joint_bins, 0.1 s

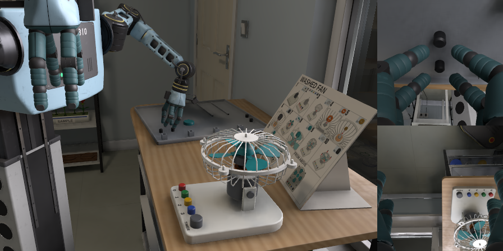R joints -15 111 46 121 -57 103 101, 342 -290 371, 0 0 -100, -57 82 0, 112, tips 19 -66 131, 19 66 131, -19 66 131, -19 -66 131. L joints 69 118 -106 120 -86 69 -53, 163 464 44, -24 -20 -95, 65 -76 0, 22, tips 19 19 131, 19 -19 131, -19 -19 131, -19 19 131. Torso joints 733. Base. Camera 677 -653 483, -34 88 -34, 93 36 1

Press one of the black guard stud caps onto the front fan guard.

128 128 128 128 128 128 128 255 128 128 128 128 128 128 128 128 128 128 128 128 127 128 128 128 128 127 128 52 128 128 128 128 128 128 128 128 128 128 128 128 128 128 128 128
